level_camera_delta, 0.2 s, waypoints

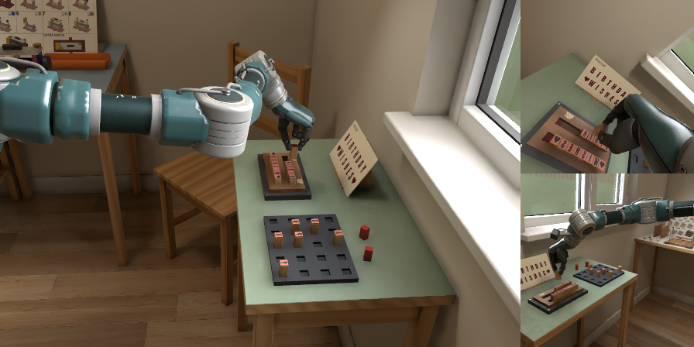R 103 584 1064, -1 100 0, 100 1 9, 4, tips 15 33 124, 16 59 126, 6 45 62, -10 43 56, -22 42 51. Base. Camera 687, 2 53 85, 100 -3 0

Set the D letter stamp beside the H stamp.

R491510533500500500496t501510498i501490497r500499501l500500500 B500500500
